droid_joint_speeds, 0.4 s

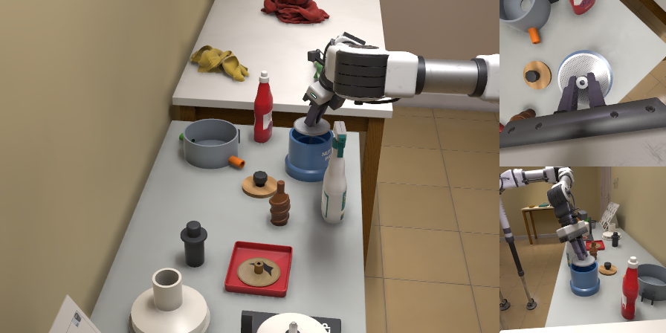R joints -23 95 107 110 112 62 -65, 712 -271 144, 33 -18 -93, -50 -87 -1, 17. Torso joints 594. Base. Camera 514 1242 989, 19 -82 -54, -97 -24 1

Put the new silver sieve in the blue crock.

[0.01, 0.00, 0.02, 0.00, 0.02, -0.02, -0.01, 1.00, -0.001, 0.000, 0.000, 0.000]
